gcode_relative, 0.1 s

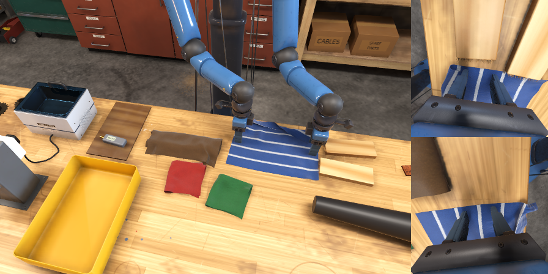R 441 113 894, 1 0 -100, -100 9 -1, 50. L 467 394 894, 0 0 -100, 100 -9 0, 50. Camera 1181 131 1799, -61 -13 -78, -16 99 -4

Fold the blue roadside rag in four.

T1 G91 G1 X0.0 Y0.0 Z0.0 A0.0 B0.0 C0.0 S49.8
T2 G91 G1 X0.0 Y0.0 Z-0.7 A0.1 B0.1 C0.0 S43.8
